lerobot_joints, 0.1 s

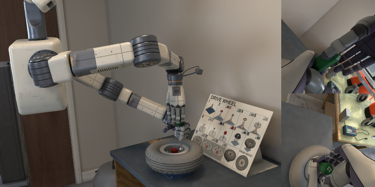R joints 99 15 -114 75 100 -88 164, 594 -93 1107, 11 32 -94, -30 -89 -34, 40, tips 15 19 124, 21 74 125, 4 74 126, -13 74 121, -28 76 109. L joints 56 -1 -77 25 -22 70 157, 549 -137 1056, -71 -70 -2, -70 71 6, 15, tips 15 -7 124, 20 -39 72, 5 -36 70, -10 -35 66, -21 -38 55. Torso joints 879. Base. Camera 85 -1429 1562, 24 94 -24, 96 -26 -6
{"right_j1.pos": 98.8, "right_j2.pos": 15.3, "right_j3.pos": -114.4, "right_j4.pos": 74.6, "right_j5.pos": 100.2, "right_j6.pos": -87.8, "right_j7.pos": 164.4, "right_grip.pos": 41, "right_thumb_x.pos": 15.1, "right_thumb_y.pos": 19.4, "right_thumb_z.pos": 124.1, "right_index_x.pos": 21.0, "right_index_y.pos": 74.0, "right_index_z.pos": 125.1, "right_middle_x.pos": 3.6, "right_middle_y.pos": 74.3, "right_middle_z.pos": 125.6, "right_ring_x.pos": -12.6, "right_ring_y.pos": 74.4, "right_ring_z.pos": 121.4, "right_little_x.pos": -27.7, "right_little_y.pos": 76.4, "right_little_z.pos": 109.5, "left_j1.pos": 56.0, "left_j2.pos": -1.3, "left_j3.pos": -76.7, "left_j4.pos": 25.3, "left_j5.pos": -21.8, "left_j6.pos": 70.2, "left_j7.pos": 156.5, "left_grip.pos": 16, "left_thumb_x.pos": 15.0, "left_thumb_y.pos": -7.0, "left_thumb_z.pos": 124.0, "left_index_x.pos": 20.4, "left_index_y.pos": -38.7, "left_index_z.pos": 71.7, "left_middle_x.pos": 4.9, "left_middle_y.pos": -35.7, "left_middle_z.pos": 69.5, "left_ring_x.pos": -9.6, "left_ring_y.pos": -34.8, "left_ring_z.pos": 65.9, "left_little_x.pos": -20.8, "left_little_y.pos": -37.8, "left_little_z.pos": 54.7, "t1.pos": 879.1, "forward.pos": 0.0, "left.pos": 0.0, "turn_left.pos": 0.0}

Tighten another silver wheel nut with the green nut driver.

{"right_j1.pos": 98.8, "right_j2.pos": 15.2, "right_j3.pos": -114.3, "right_j4.pos": 74.2, "right_j5.pos": 100.3, "right_j6.pos": -88.0, "right_j7.pos": 164.7, "right_grip.pos": 30, "right_thumb_x.pos": 15.1, "right_thumb_y.pos": 23.7, "right_thumb_z.pos": 124.1, "right_index_x.pos": 21.0, "right_index_y.pos": 67.7, "right_index_z.pos": 125.1, "right_middle_x.pos": 3.6, "right_middle_y.pos": 68.5, "right_middle_z.pos": 124.7, "right_ring_x.pos": -12.6, "right_ring_y.pos": 69.5, "right_ring_z.pos": 121.4, "right_little_x.pos": -27.7, "right_little_y.pos": 70.0, "right_little_z.pos": 109.5, "left_j1.pos": 56.6, "left_j2.pos": -2.4, "left_j3.pos": -77.0, "left_j4.pos": 23.2, "left_j5.pos": -22.0, "left_j6.pos": 72.1, "left_j7.pos": 156.3, "left_grip.pos": 16, "left_thumb_x.pos": 14.9, "left_thumb_y.pos": -8.0, "left_thumb_z.pos": 123.8, "left_index_x.pos": 20.4, "left_index_y.pos": -38.7, "left_index_z.pos": 66.1, "left_middle_x.pos": 4.2, "left_middle_y.pos": -36.3, "left_middle_z.pos": 64.1, "left_ring_x.pos": -9.1, "left_ring_y.pos": -35.8, "left_ring_z.pos": 59.8, "left_little_x.pos": -20.6, "left_little_y.pos": -37.8, "left_little_z.pos": 54.5, "t1.pos": 879.1, "forward.pos": 0.0, "left.pos": 0.0, "turn_left.pos": 0.0}
